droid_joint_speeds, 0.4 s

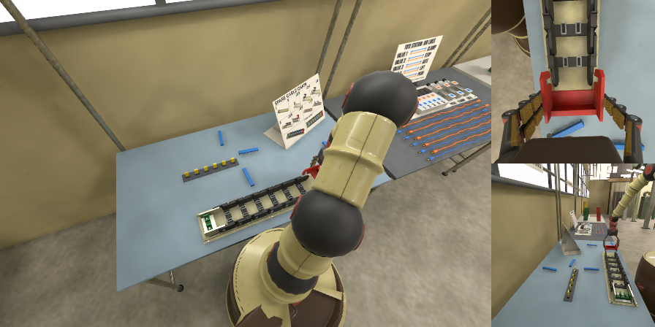R joints 65 10 40 97 0 34 -141, 239 -455 913, -1 0 -100, 97 -24 -1, 109. Torso joints 249. Base. Camera 33 142 1732, 48 -34 -81, -59 -81 0

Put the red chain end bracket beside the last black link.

[0.01, 0.00, 0.02, 0.01, 0.02, -0.05, 0.00, 0.23, 0.000, 0.000, 0.000, 0.000]
